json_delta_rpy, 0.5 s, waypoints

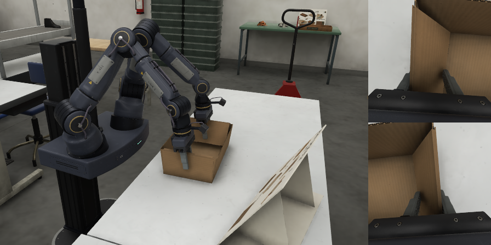R 480 -82 58, 17 2 -98, 9 -100 0, 38. L 454 193 54, 17 2 -99, 10 -100 0, 56. Base. Camera 879 -1022 684, -37 83 -41, 91 41 1

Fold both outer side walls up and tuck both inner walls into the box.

{"right": {"position": {"x": 4.1, "y": -19.2, "z": -16.2}, "rotation": {"roll": -0.7, "pitch": 9.7, "yaw": 0.2}, "grip": 0.07}, "left": {"position": {"x": 0.1, "y": 19.4, "z": -13.9}, "rotation": {"roll": -1.2, "pitch": 9.3, "yaw": -0.1}, "grip": 0.07}}
